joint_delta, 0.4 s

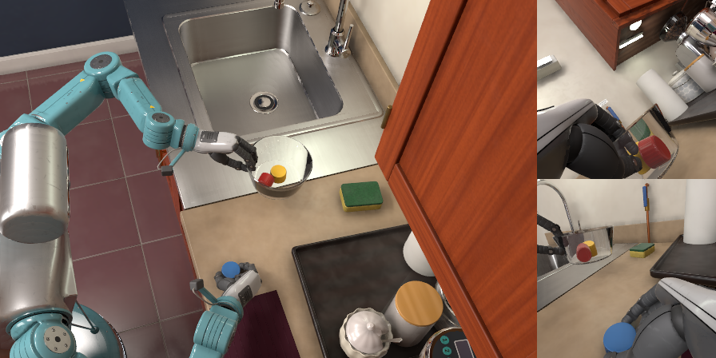R joints 67 56 -29 123 82 -63 62, 540 -143 15, -10 74 -66, 99 13 0, 24, tips 15 19 125, 15 73 126, 7 44 74. L joints 108 44 -75 122 26 -57 72, 638 64 100, 62 -34 -71, -66 26 -70, 0, tips 15 -39 124, 21 -57 125, 5 -53 125. Torso joints 113. Camera 352 -705 1266, 23 51 -83, 95 -31 7

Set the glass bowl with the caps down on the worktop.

R524485498487509485501483t501512498i502486497m500500497 L498501501502493501503499t501484494i500507497m500508495
